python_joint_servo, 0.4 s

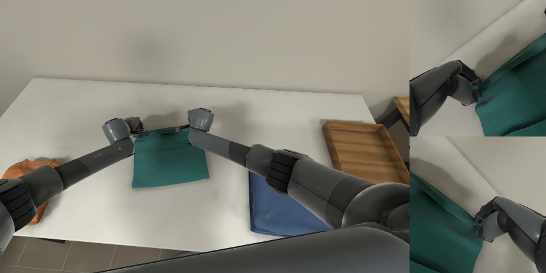R joints 38 10 -58 47 4 -39 63, 665 -47 817, 4 1 -100, 100 5 4, 2, tips 17 43 120, 25 62 124, 6 62 124, -14 59 121. L joints 40 36 -74 62 18 -30 71, 661 197 817, 3 -2 -100, -100 3 -3, 2, tips 17 -42 121, 25 -61 124, 6 -61 123, -14 -58 121. Torso joints 807. Base. Head -9 56. Camera 119 -11 1550, 55 -9 -83, -16 -99 0
right.servo_j([0.671, 0.182, -1.004, 0.828, 0.075, -0.679, 1.099])
right.gripper.move(0.002)
right.move_thumb(0.017, 0.043, 0.120)
right.move_index(0.025, 0.062, 0.124)
right.move_middle(0.006, 0.062, 0.124)
right.move_ring(-0.014, 0.059, 0.121)
left.servo_j([0.703, 0.628, -1.286, 1.075, 0.314, -0.521, 1.236])
left.gripper.move(0.002)
left.move_thumb(0.017, -0.042, 0.121)
left.move_index(0.025, -0.061, 0.124)
left.move_middle(0.006, -0.061, 0.123)
left.move_ring(-0.014, -0.058, 0.121)
torso.move(0.807)
base.move(0.000, 0.000, 0.000)
head.move(-0.157, 0.979)

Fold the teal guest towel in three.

right.servo_j([0.670, 0.177, -1.007, 0.819, 0.079, -0.680, 1.097])
right.gripper.move(0.000)
right.move_thumb(0.021, 0.067, 0.109)
right.move_index(0.023, 0.043, 0.117)
right.move_middle(0.006, 0.052, 0.121)
right.move_ring(-0.013, 0.056, 0.121)
left.servo_j([0.702, 0.623, -1.291, 1.068, 0.320, -0.521, 1.233])
left.gripper.move(0.000)
left.move_thumb(0.021, -0.066, 0.109)
left.move_index(0.024, -0.043, 0.117)
left.move_middle(0.006, -0.052, 0.120)
left.move_ring(-0.014, -0.057, 0.121)
head.move(-0.156, 0.977)
